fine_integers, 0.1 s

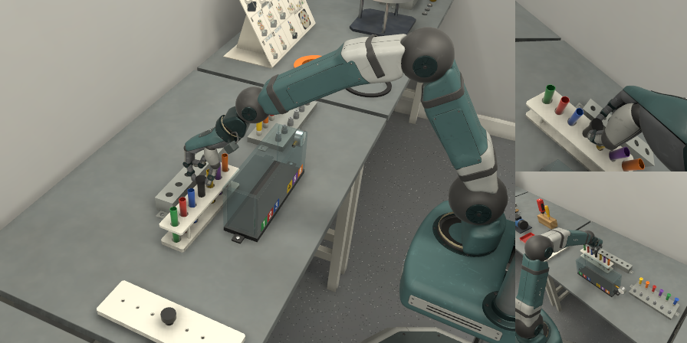R 635 177 111, -1 12 -99, 99 10 0, 11, tips 15 28 124, 15 64 125, 6 44 72. Base. Camera 24 1015 938, 38 -69 -62, -87 -49 2
63477,17655,11105,-20411,-22665,-1231,1097,1528,2771,12399,1545,6352,12530,626,4383,7187,0,0,0

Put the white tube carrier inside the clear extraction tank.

63481,17668,12104,-20411,-22666,-1240,0,1618,3738,12148,1695,5291,12242,623,4380,6964,8,0,-5
